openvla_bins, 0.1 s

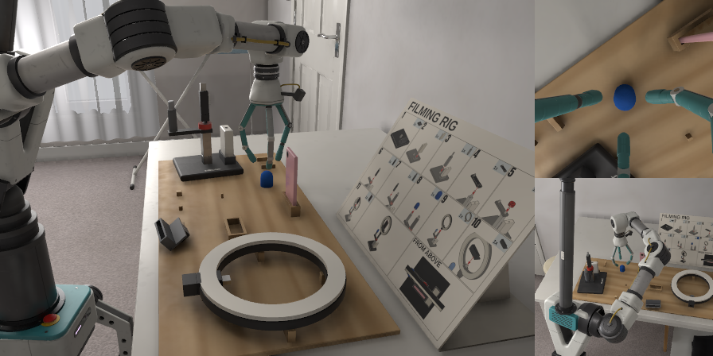R -1 -45 1130, 0 92 39, -78 24 -57, 56, tips 0 -35 199, 30 18 199, -30 17 199. Base. Camera 476, 0 -92 -39

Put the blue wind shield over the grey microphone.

128 136 131 128 128 128 68 128 128 128 128 128 128 128 128 128 128 128 128
